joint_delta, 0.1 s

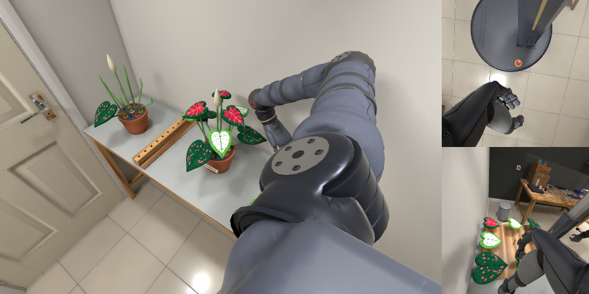R joints 48 87 -90 75 94 -89 -156, 195 -654 1019, -15 -30 -94, -87 50 -2, 77, tips 15 -13 123, 20 35 72, 4 123 122, -14 119 117, -19 34 62. L joints -7 9 -94 12 36 -13 15, -96 308 594, -61 52 -59, -40 44 80, 21, tips 15 -29 124, 21 -64 125, 4 -65 125, -12 -65 122, -28 -67 109. Torso joints 927. Base. Head -56 49. Camera 94 -65 1636, 37 -55 -75, -83 -56 0

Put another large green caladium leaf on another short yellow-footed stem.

R528481393461455622514500t500500500i500500500m500500501l500501500 L500498501496506501493501t500500500i500500500m500500501l500500500 B500500500
